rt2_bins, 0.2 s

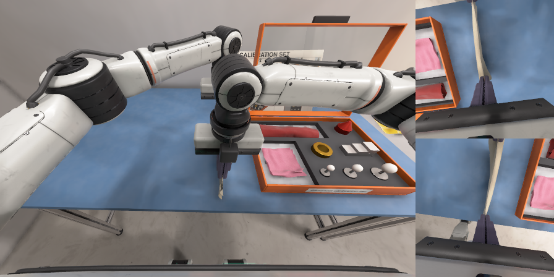R 337 -41 121, 0 -1 -100, -1 -100 1, 2. L 543 -46 120, 0 -1 -100, 2 100 -1, 2. Base. Head 0 48. Camera 149 0 472, 67 0 -74, 0 -100 0

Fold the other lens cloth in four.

0 128 141 123 125 128 128 255 129 141 123 126 128 128 248 128 128 128 128 128
